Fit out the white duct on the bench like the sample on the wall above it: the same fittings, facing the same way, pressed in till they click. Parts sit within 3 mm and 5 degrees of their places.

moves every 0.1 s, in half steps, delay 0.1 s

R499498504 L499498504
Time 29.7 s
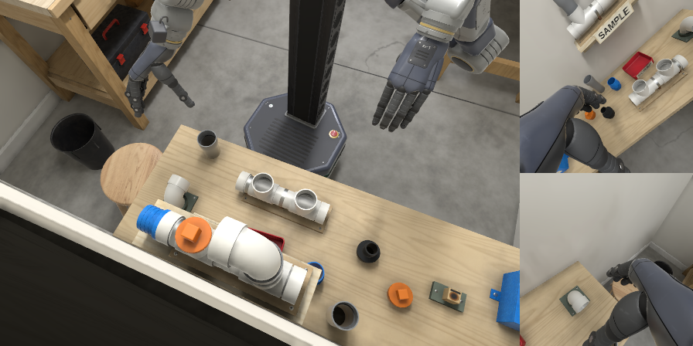C565 R436642355514590459401514495096t515488623i521606624m504606625r487607622l472604602e405596435 L555642354500600500550500586096t515512623i521394624m504394625r487393622l472396602e612651396

hold
Ri501500500r500489501l500498501
R500500502i502500500m501500500r500458494l502476507
Rm502500500r502436467l506446496
Rm502500500r503448447l507438468
Ri501500500r502475456l504462454
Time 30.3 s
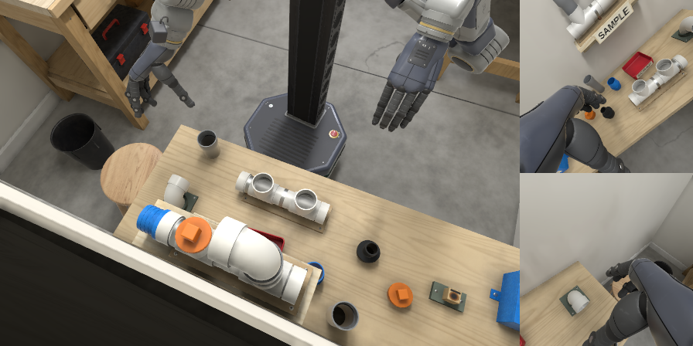C565 R437642354514590459401514495096t515488623i523605624m505606625r488564614l474578609e405596435 L555642354500600500550500586096t515512623i521394624m504394625r487393622l472396602e612651396

Rr501496479l502488462
Rl500500484
Rr500501495l501500495
Rl500500498
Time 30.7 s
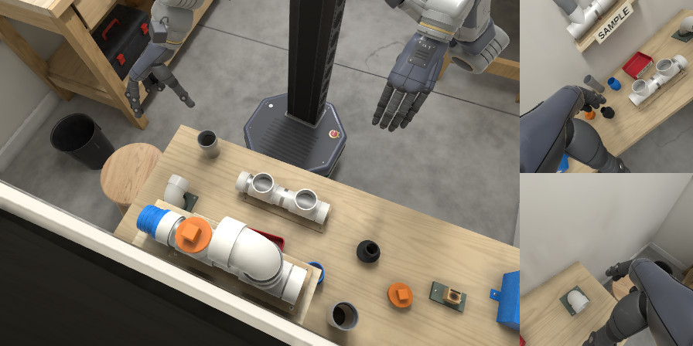C565 R437642354514590459401514495096t515488623i524605624m506606625r490539571l479539562e405596435 L555642354500600500550500586096t515512623i521394624m504394625r487393622l472396602e612651396

R504504501499500496500r500500498
R512510499497500488500r500500499e498506500
R520518498496502482500e498506500
R528524496497502476500r500501499e498510498
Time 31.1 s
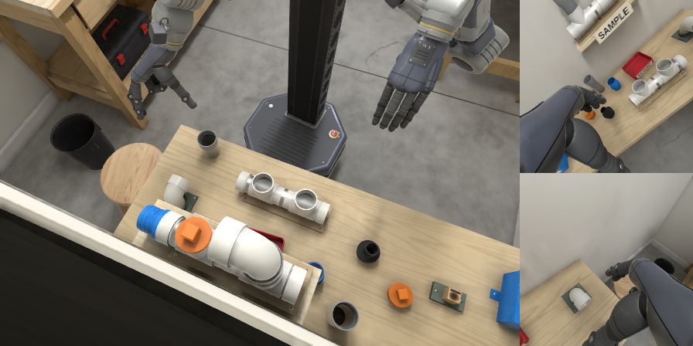C565 R438644354518589458402518495096t515488623i524605624m506606625r490539567l478539560e405597435 L555642354500600500550500586096t515512623i521394624m504394625r487393622l472396602e612651396

R540528494497502468500e496514499
R547530492496506460500e496516499
R556530492496510454500e494522499
R563530491497512446500e494524499
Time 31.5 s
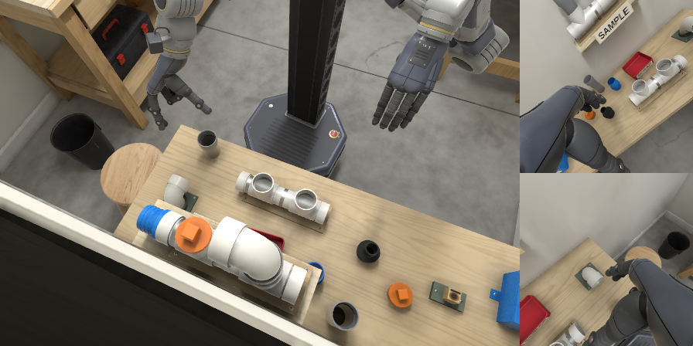C565 R447650352537581455408540497096t515488623i524605624m506606625r490540566l478539560e404600435 L555642354500600500550500586096t515512623i521394624m504394625r487393622l472396602e612651396

R569526489495516440500e492524502
R573518488498522433500e492528502
R575508486501526426500e491530504
R572498483504532421500e491536504
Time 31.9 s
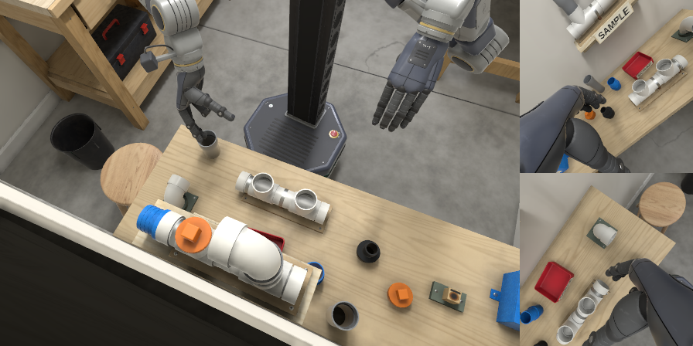C565 R464655348563557446436577506096t515488623i524605624m506606625r490540566l478539560e402605435 L555642354500600500550500586096t515512623i521394624m504394625r487393622l472396602e612651396

R565488478507538417500e494536501
R553480472510544412500e495536503
R538472465513550407500e493538506 L500498502
R522464460516552404500e493544504
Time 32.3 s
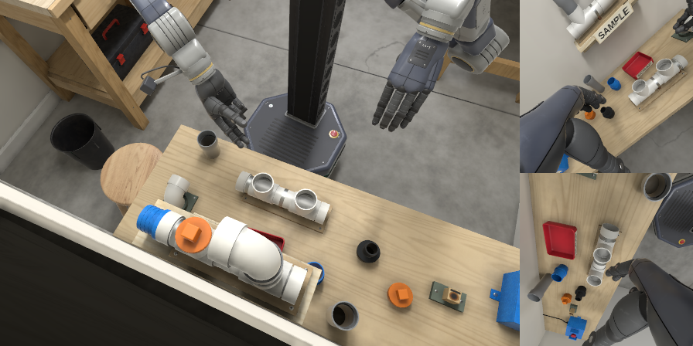C565 R479651342567517428498598521096t515488623i524605624m506606625r490540566l478539560e401612435 L555642354500600500550500586096t515512623i521394624m504394625r487393622l472396602e612651395

R506458460516552404500e492544510
R492454461514552405500e494544509
R480450463511550410500e496546509
R471448471506546415500e500552508
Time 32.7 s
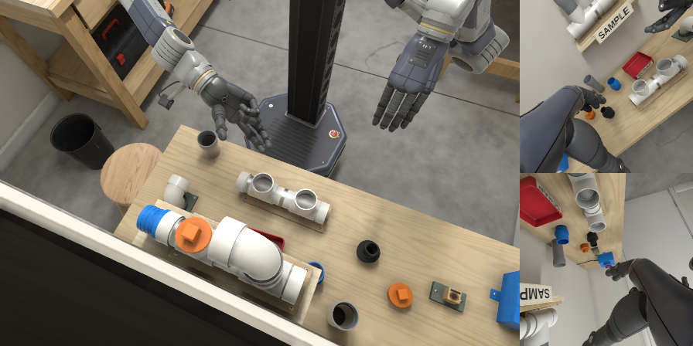C565 R480641331534488407571569517096t515488623i524605624m506606625r490540566l478539560e400620437 L555642354500600500550500586096t515512623i521394624m504394625r487393622l472396602e612651396

R461448482503546420500
R450460488506548425500
R442476496510548430500
R433496504512548434500
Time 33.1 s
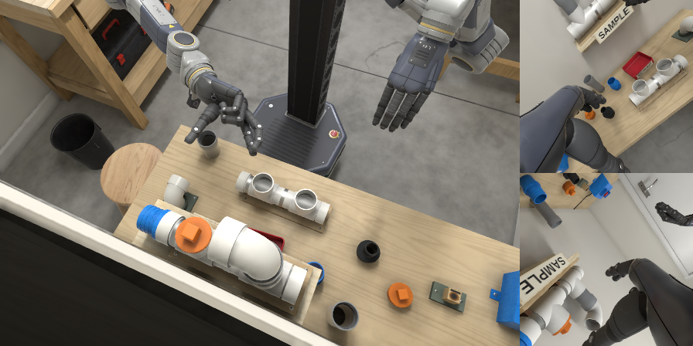C565 R470631325489487402598513487096t515488623i524605624m506606625r490540566l478539560e400630438 L555642354500600500550500586096t515512623i521394624m504394625r487393622l472396602e612651396

R429518511518548439500e507554513
R430534519522546442500e508548510
R437550530528544447500e508540510
R447562538531544453500e508536509
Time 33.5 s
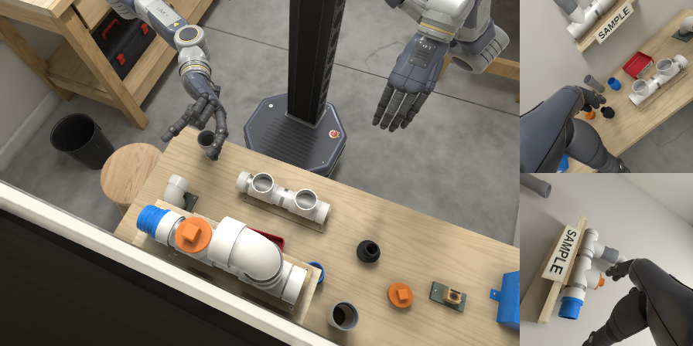C565 R453636327454515413583472451096t515488623i524605624m506606625r490540566l478539560e401640441 L555642354500600500550500586096t515512623i521394624m504394625r487393622l472396602e612651396

R457570546532540456500
R467576554534536460500
R476576560537534461500
R487572564537530463500
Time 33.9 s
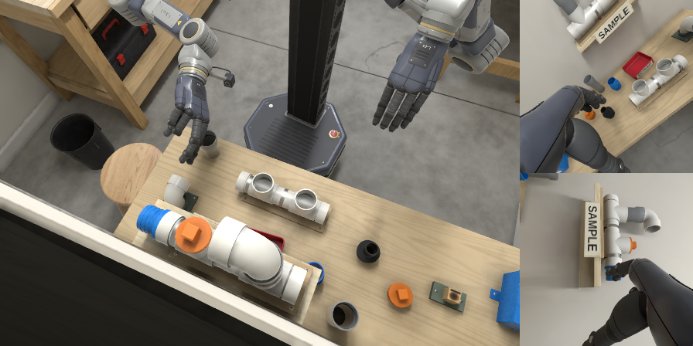C565 R443653338442553438552464422096t515488623i524605624m506606625r490540566l478539560e403648444 L555642354500600500550500586096t515512623i521394624m504394625r487393622l472396602e612651396

R496568566538526465500
R502562565536524470500
R509554563533520472500e507516505
R513544559529516475500
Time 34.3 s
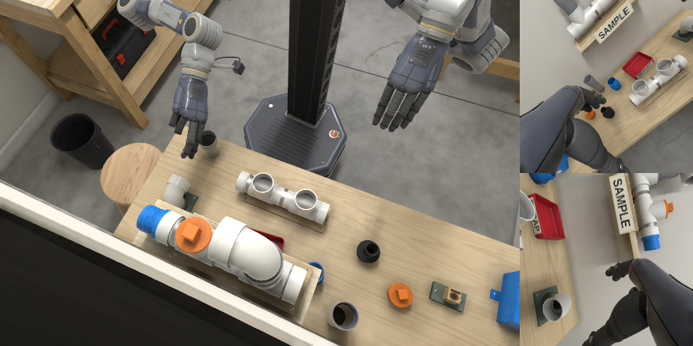C565 R442670353450581468525479406096t515488623i524605624m506606625r490540566l478539560e405654446 L555642354500600500550500586096t515512623i521394624m504394625r487393622l472396602e612651396

R511536553526512480500
R512526545521510485500
R510518537516508488500
R507512525512504491500
